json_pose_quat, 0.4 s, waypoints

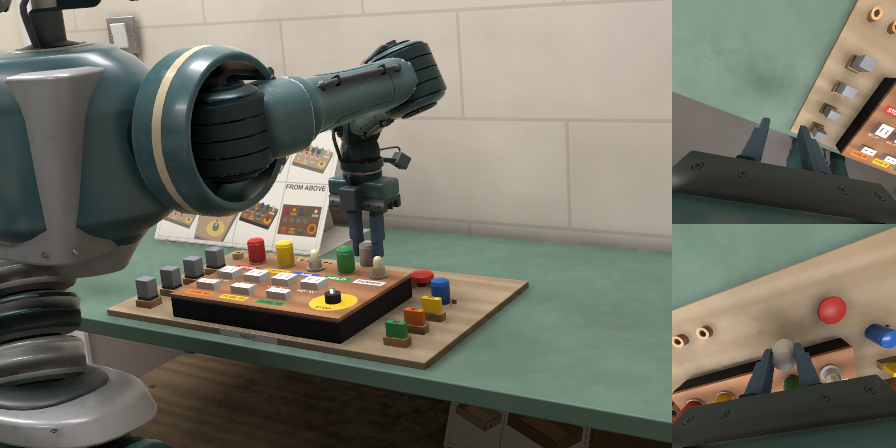R 556 -65 75, 1 1 -100, -8 -100 -2, 28. L 384 351 162, -1 0 -100, 18 -98 0, 39. Base. Camera -731 -902 530, 79 55 -26, 55 -83 -9
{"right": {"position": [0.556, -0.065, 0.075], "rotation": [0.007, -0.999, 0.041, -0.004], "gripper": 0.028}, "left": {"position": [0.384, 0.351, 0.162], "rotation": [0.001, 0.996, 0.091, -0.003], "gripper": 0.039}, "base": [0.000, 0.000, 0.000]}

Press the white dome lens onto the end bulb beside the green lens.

{"right": {"position": [0.513, -0.109, 0.124], "rotation": [0.072, -0.997, 0.041, -0.002], "gripper": 0.020}}
